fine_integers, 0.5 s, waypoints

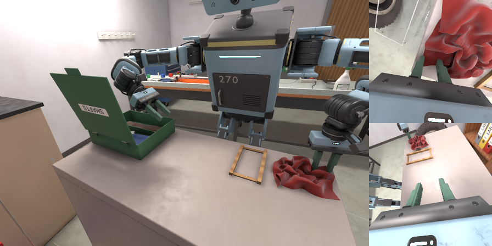R 468 -199 170, 1 82 -57, 100 -1 0, 43. L 339 345 18, 0 0 -100, 17 -98 0, 31. Base. Camera 943 169 420, -78 -45 -44, -48 88 -5
46783,-19939,16965,-16543,-16368,-8586,4267,33927,34493,1781,-31275,-2732,9,3093,0,0,0

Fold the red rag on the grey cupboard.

46781,-19945,16961,-16545,-16367,-8587,4267,33348,33981,1591,-31261,-2836,29,3093,1,-14,0
